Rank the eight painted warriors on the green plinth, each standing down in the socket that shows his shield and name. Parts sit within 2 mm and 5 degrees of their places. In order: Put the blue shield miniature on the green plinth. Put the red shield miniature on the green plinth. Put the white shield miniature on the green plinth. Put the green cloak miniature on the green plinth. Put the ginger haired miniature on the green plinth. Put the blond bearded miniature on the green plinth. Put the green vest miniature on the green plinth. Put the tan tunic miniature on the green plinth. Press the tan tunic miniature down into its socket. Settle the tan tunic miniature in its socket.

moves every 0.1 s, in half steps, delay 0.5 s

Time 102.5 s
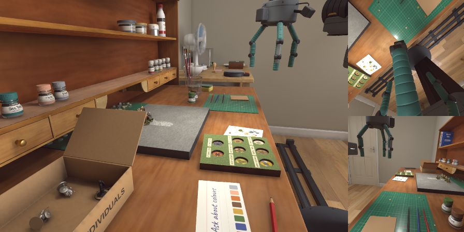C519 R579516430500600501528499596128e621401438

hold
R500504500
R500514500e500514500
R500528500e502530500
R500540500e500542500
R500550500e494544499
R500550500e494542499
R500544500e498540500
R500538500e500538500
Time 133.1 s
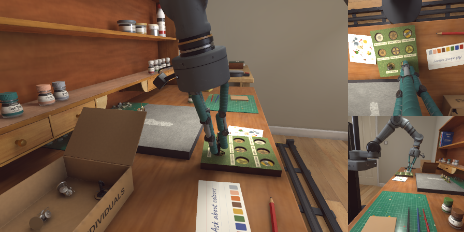C519 R519548354523597507539498408015e553446348

hold
R498488498
R493472497
R487450496
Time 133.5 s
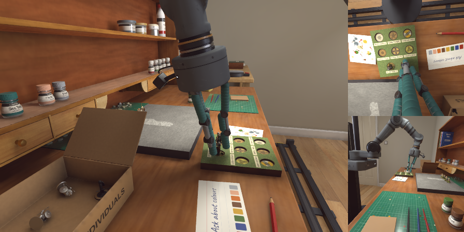C519 R519548354523597507539498408023e553446348

R482436501498496500500
R472446524494480503500
R460466548491462506500
R458484559486444511500
R462498558484430513500
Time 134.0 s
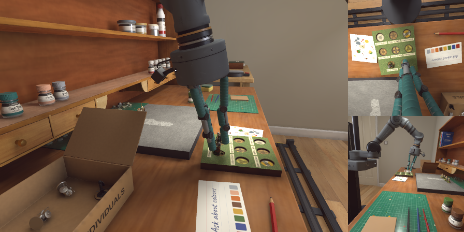C519 R518543353523597507539498408023e554445348

R466502557486426515500
R464502556487424517500
R463500554489424518500
R465500553493424520500
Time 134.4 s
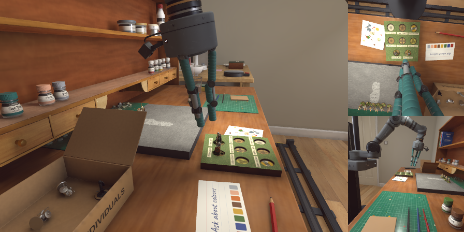C519 R511533360518598506557495418023e555444350

R467500553496424521500
R465500553498424521500
R465500555502424520500
R465500553504424522500
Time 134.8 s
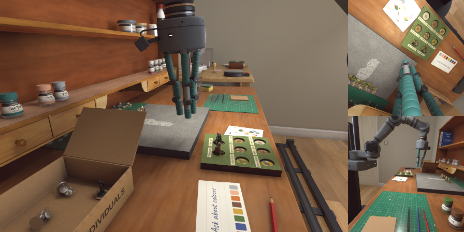C519 R503533372505600502593496463023e556446359

R465500551506426523500
R465498553509426525500
R467500553513426524500
R467500553515426524500
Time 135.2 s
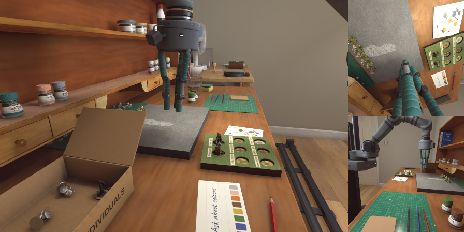C519 R496533384491600498597509520023e558447368

R464498556517428525500
R462500560517432525500
R459500565516444521500
R457500567513462516500
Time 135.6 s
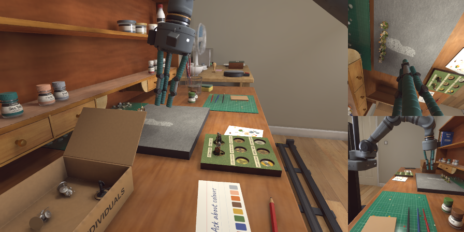C519 R488533396477597494568520571023e559450377

R467500553506480509500
R478502535
R487500519
hold
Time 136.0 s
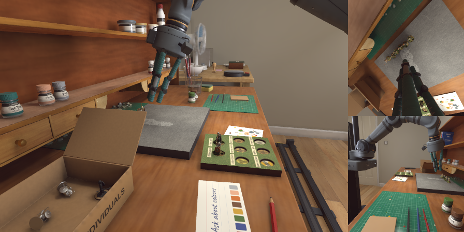C519 R480533408465593490519517597023e559456387

hold
hold
hold
R496512499502502500500
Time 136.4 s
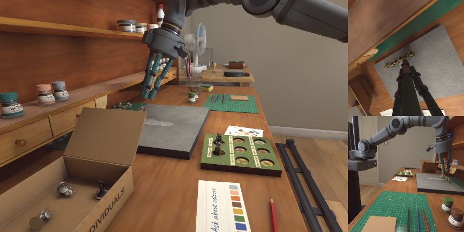C519 R474533418462592489505514599023e553468395

R491526498
R487536496
R483538497
R485534497
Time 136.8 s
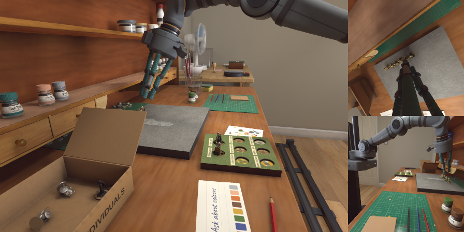C519 R474533419461592489505514599023e552470395

R489526498
R491516498
R494510499
hold
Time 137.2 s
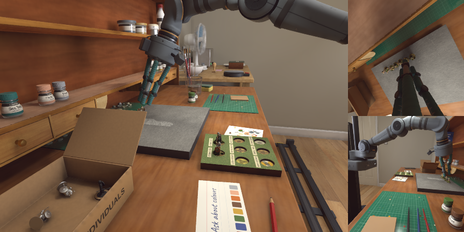C519 R472539418462592490506513599023e551471395

hold
hold
R500500500
R500500500500500500487
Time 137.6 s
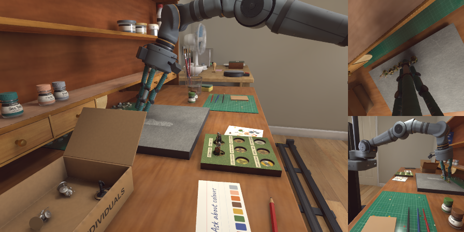C519 R469544417462592490506513599023e548475395

R500500500
hold
hold
hold
hold
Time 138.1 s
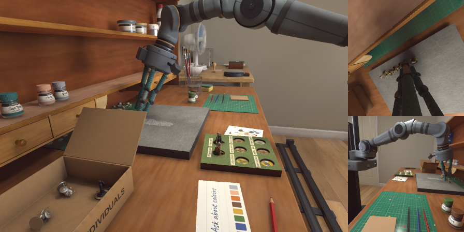C519 R469545417461592490506513599023e548475395

R500500500500500500495
R500498500
R502494500
R504486499
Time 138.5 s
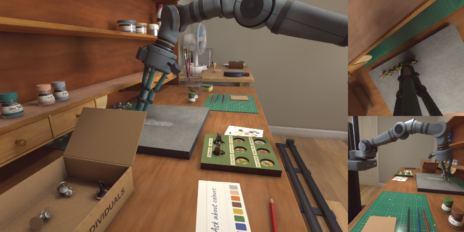C519 R469545417461592490506513599014e548475395

R506484497
R506490497
hold
hold
hold
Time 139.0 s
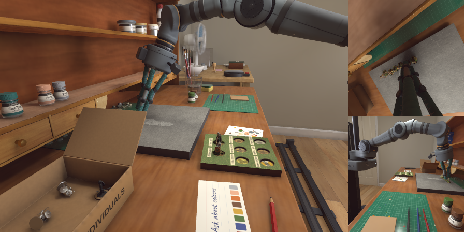C519 R469544417461592490506513599013e549474394

R502486500
R509470496
R523452490500502500500
R536446483498506498500e537450493
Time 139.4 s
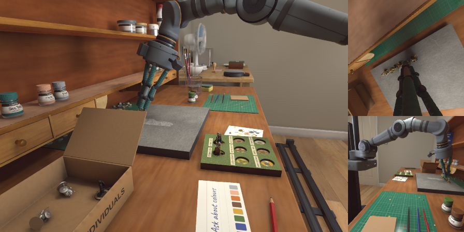C519 R470542417461592490506513599013e549473394

R551460470492522491500e546442483
R566482459485542484500e547432471
R565494455480556481500e540440466
R559500458480564479500
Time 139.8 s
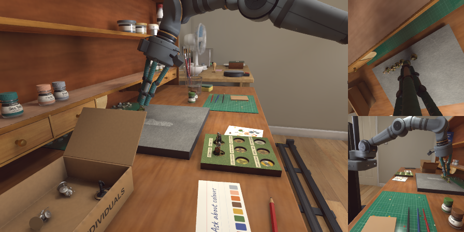C519 R471538417461592491506513599013e550471394

R556502463482568479500
R552502464484570479500
R554502464486572478500
R555502465488572480500
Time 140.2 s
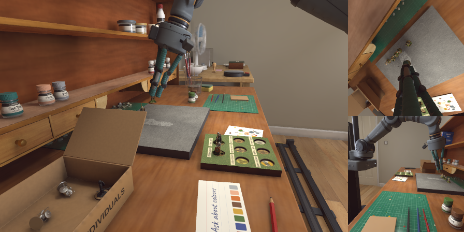C519 R483530410465593492530519594013e560457390

R554502464488574482500
R554502464490574481500
R552502464495574483500
R552502464497572482500
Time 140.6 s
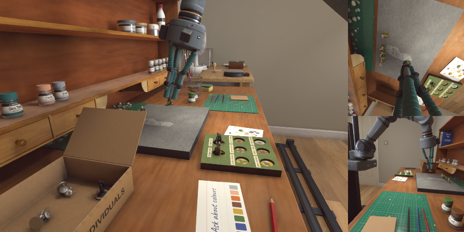C519 R495530401475597496575522562013e566447382

R554500464497574484500
R555500465499574486500
R554500464501574486500
R552500464503574485500e511490473
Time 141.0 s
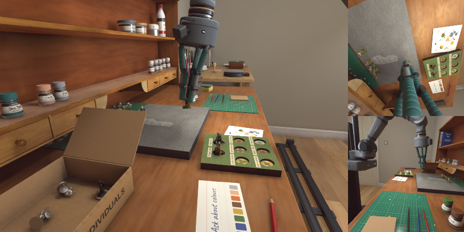C519 R508530394486599500598514510013e571441375

R552502464506574487500e511492473
R553502466508574488500e511490472
R554500464510574490500
R556500461512572490500
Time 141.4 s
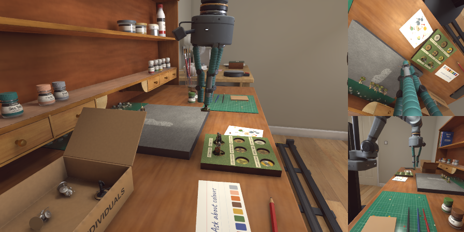C519 R520530386496600504590505456013e575437367

R561504458512562490500
R563510458511552492500
R551532466507532495500
R532552478502512498500
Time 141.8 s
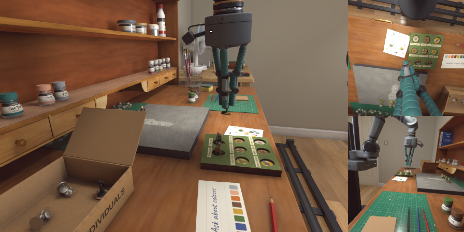C519 R531530378507599508551503414013e578434361

R514552489500504498500
R504536497
R500520500
R498508500
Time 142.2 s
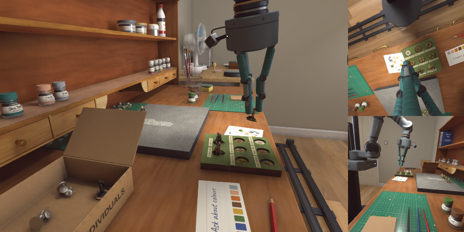C519 R545532369516598512511510401013e584432353

R500502500
hold
hold
hold
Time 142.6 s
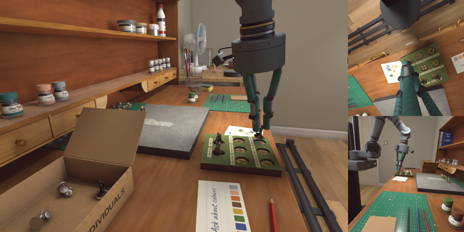C519 R548542367518598511507510401013e580433352

hold
R501500496
R501502494
R501504496
R500506500
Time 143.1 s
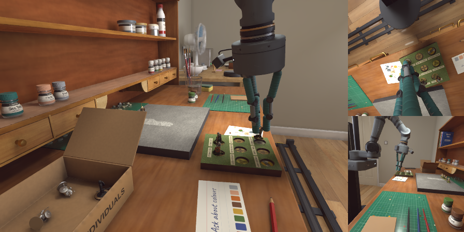C519 R548543367517598511508510401013e580433352

R500506502
R502506502
R502504502
R502502502502500498500
R500502500508500488500
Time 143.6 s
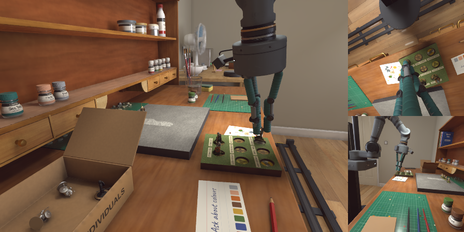C519 R548543366518598512508510401013e579433352

R495504497512500479500
R493508495516502475500
R493508495514502479500
R495504497510500488500
